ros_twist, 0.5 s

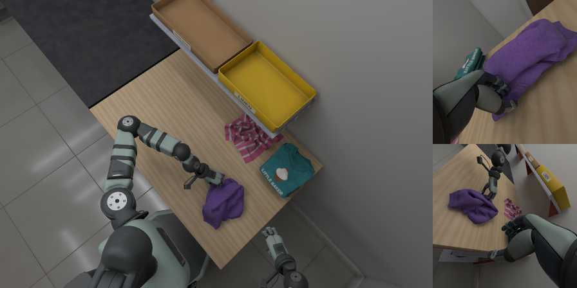R 398 -206 1001, 3 8 -100, 45 89 9, 50, tips 13 8 105, 18 71 105, 3 71 105, -10 71 102. L 402 100 839, -2 -8 -100, -61 79 -5, 20, tips 13 -23 104, 17 -55 105, 3 -55 105, -10 -55 102. Base. Camera 242 -19 1963, 24 22 -95, 78 -62 6

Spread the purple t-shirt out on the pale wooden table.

right_twist: {linear: {x: 0.000, y: 0.000, z: 0.000}, angular: {x: 0.00, y: 0.00, z: 0.00}}
right_gripper: {position: 0.051}
right_thumb: {thumb_x: 0.000, thumb_y: 0.000, thumb_z: 0.000}
right_index: {index_x: 0.000, index_y: 0.000, index_z: 0.000}
right_middle: {middle_x: 0.000, middle_y: 0.000, middle_z: 0.000}
right_ring: {ring_x: 0.000, ring_y: 0.000, ring_z: 0.000}
left_twist: {linear: {x: 0.004, y: -0.006, z: -0.004}, angular: {x: 0.00, y: 0.00, z: 0.00}}
left_gripper: {position: 0.006}
left_thumb: {thumb_x: -0.001, thumb_y: -0.010, thumb_z: 0.000}
left_index: {index_x: 0.000, index_y: 0.010, index_z: 0.000}
left_middle: {middle_x: 0.000, middle_y: 0.010, middle_z: 0.000}
left_ring: {ring_x: 0.000, ring_y: 0.011, ring_z: 0.000}
cmd_vel: {linear: {x: 0.000, y: 0.000}, angular: {z: 0.000}}
